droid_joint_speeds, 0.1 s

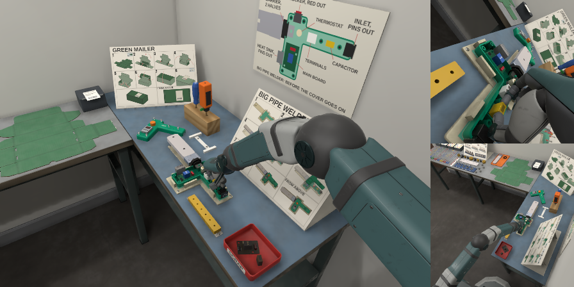R joints 102 72 64 5 -17, -86 -707 832, -18 -1 -98, 2 -100 0, 8, tips 18 30 107, 18 61 108, 6 45 63. Torso joints 720. Base. Camera 319 -165 1520, -47 -64 -61, -81 58 1

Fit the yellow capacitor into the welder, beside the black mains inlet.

[0.00, 0.00, 0.00, 0.00, 0.00, 0.90, 0.010, -0.020, 0.000, -0.001, 0.030, 0.000, 0.000, 0.000, 0.000, 0.000, 0.000, 0.000, 0.00]
